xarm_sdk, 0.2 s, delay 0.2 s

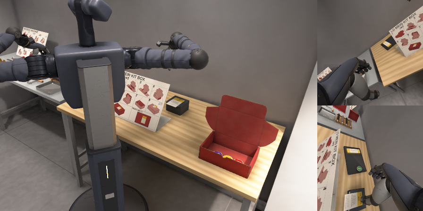R 246 -481 1131, -3 -1 -100, 100 -1 -3, 66, tips 15 6 124, 22 87 126, 4 87 125, -12 88 122, -28 89 109. L 418 224 1177, 6 -7 -100, -64 76 -10, 66, tips 15 -6 124, 21 -87 125, 4 -87 125, -12 -88 122, -28 -90 109. Base. Camera -1116 113 1696, 81 -32 -50, -36 -93 2
right.set_servo_cartesian([246.4, -480.7, 1130.6, -178.2, 0.5, 89.7])
right.set_gripper_position(585)
right.move_thumb(15.1, 5.8, 124.3)
right.move_index(21.5, 86.8, 125.5)
right.move_middle(4.1, 86.9, 125.0)
right.move_ring(-12.4, 88.0, 121.8)
right.move_little(-27.8, 89.4, 109.1)
left.set_servo_cartesian([417.7, 224.2, 1176.7, -174.4, 0.1, -140.1])
left.set_gripper_position(585)
left.move_thumb(14.9, -6.1, 124.1)
left.move_index(20.8, -87.1, 125.3)
left.move_middle(3.9, -87.3, 125.2)
left.move_ring(-12.3, -87.8, 121.8)
left.move_little(-27.7, -89.8, 108.6)
base.move(0.0, 0.0, 0.0)

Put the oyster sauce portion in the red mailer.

right.set_servo_cartesian([244.8, -482.0, 1130.5, -178.3, 0.5, 89.7])
right.set_gripper_position(586)
right.move_thumb(15.2, 5.3, 124.3)
right.move_index(21.5, 87.0, 125.5)
right.move_middle(4.1, 87.1, 125.1)
right.move_ring(-12.4, 88.2, 121.8)
right.move_little(-27.7, 89.3, 109.1)
left.set_servo_cartesian([418.5, 222.4, 1177.4, -174.5, 0.1, -140.1])
left.set_gripper_position(584)
left.move_thumb(15.0, -6.8, 124.1)
left.move_index(20.7, -86.9, 125.2)
left.move_middle(4.0, -87.8, 125.1)
left.move_ring(-12.3, -88.0, 121.8)
base.move(0.0, 0.0, 2.6)
